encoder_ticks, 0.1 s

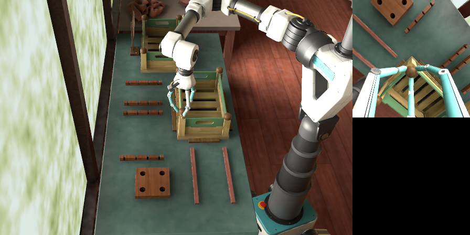R joints 101 64 -106 108 -89 81 -43, 460 -275 166, 1 0 -100, -7 -100 0, 27, tips 0 -20 199, 17 10 199, -18 10 199. Torso joints 416. Base. Camera 949 829 1328, -27 -65 -71, -93 36 2
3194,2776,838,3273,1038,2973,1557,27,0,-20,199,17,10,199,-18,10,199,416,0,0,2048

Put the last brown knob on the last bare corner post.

3195,2777,838,3273,1038,2974,1557,12,0,-14,197,7,3,195,-8,4,196,416,0,0,2048
